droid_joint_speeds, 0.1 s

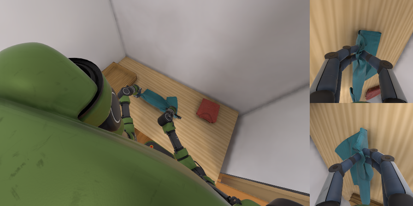R joints -56 0 92 -55 -62 -110, 440 95 131, 36 0 -93, -93 0 -36, 2, tips 0 -8 145, 12 10 147, -12 12 145. L joints 45 -11 103 50 -54 118, 443 440 133, 35 -1 -94, 94 -1 35, 0, tips 0 4 144, 12 -13 145, -12 -12 146. Torso joints 774. Base. Camera 85 36 960, 38 25 -89, 55 -84 0

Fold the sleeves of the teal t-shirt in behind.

[-0.25, -0.10, -0.18, -0.22, -0.05, 0.44, 1.00, 0.000, 0.000, 0.000, 0.000, 0.000, 0.000, 0.000, 0.000, 0.000, 0.27, -0.15, -0.16, 0.33, -0.03, -0.53, 1.00, 0.000, 0.000, 0.000, 0.000, 0.000, 0.000, 0.000, 0.000, 0.000, 0.000, 0.000, 0.000, 0.00]
